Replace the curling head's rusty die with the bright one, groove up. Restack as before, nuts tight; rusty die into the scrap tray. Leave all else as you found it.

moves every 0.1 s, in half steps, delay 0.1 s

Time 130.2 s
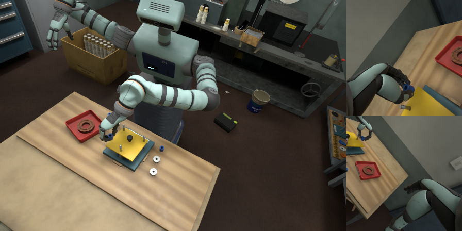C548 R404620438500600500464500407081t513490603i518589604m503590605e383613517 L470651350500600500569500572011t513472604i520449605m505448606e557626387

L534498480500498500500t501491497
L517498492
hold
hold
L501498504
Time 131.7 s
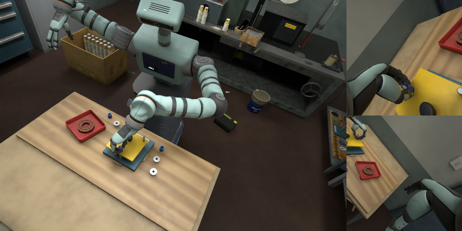C548 R404620438500600500464500407081t513490603i518589604m503590605e383613517 L476662347500600500569500573011t513472604i520449605m506449606e562631386

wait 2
Lt500493498i500503499m499504498
Lt500498500i500501500m500502500
Lt500501500i500499500m500499500
Lt500501500i500498500m500498500
Lt500502500i500498500m500498500
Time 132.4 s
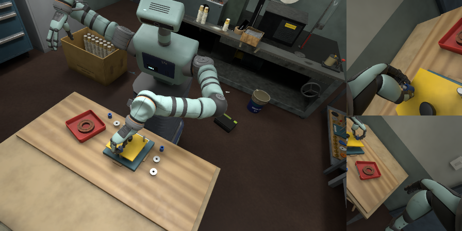C548 R404620438500600500464500407081t513490603i518589604m503590605e383613517 L476662347500600500569500573014t513474604i520448605m505448606e562631386

Lt500502500i500497500m500497500
Lt500506500i500494500m500493500
Lt500506500i500494500m500493500
Lt500505500i500495500
hold
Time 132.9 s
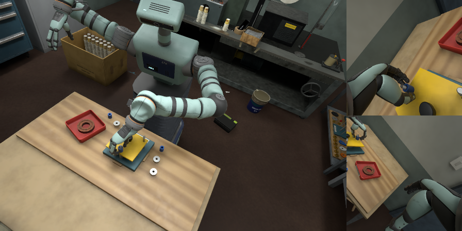C548 R404620438500600500464500407081t513490603i518589604m503590605e383613517 L476662347500600500569500573026t513480604i520441605m505441606e562631386

hold
Lt500501500m500500499
L502492501
L502464501
L501432504500502500500
L498418511500508500500
